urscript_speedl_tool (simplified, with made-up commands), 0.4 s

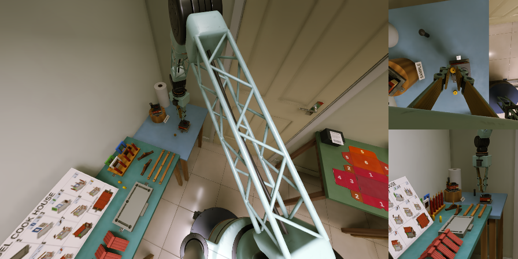R -101 841 718, 0 100 0, 81 0 -58, 19. Camera 944, 0 82 57, 100 0 0

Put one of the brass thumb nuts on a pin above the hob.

speedl(in_tool([0.003, 0.003, 0.003, 0.00, 0.00, 0.00]), a=5)
rq_move(240)
